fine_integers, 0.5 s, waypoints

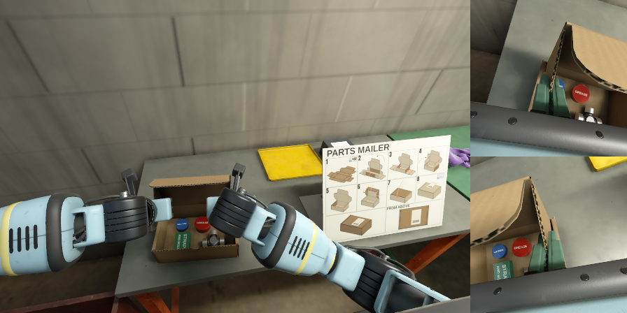R 489 -68 152, 66 -9 -74, -13 -99 0, 2. L 507 132 156, 67 -2 -74, -2 -100 1, 2. Base. Head -10 40. Camera 121 -15 635, 75 -13 -64, -17 -98 0
48926,-6815,15172,28852,-1814,11046,242,50694,13216,15567,29205,-229,11170,246,0,0,0,-1749,6975

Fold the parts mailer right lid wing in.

46197,-6001,11160,25640,-2723,17166,2,48082,12822,11639,25838,998,17083,0,7,-15,0,-1723,6977
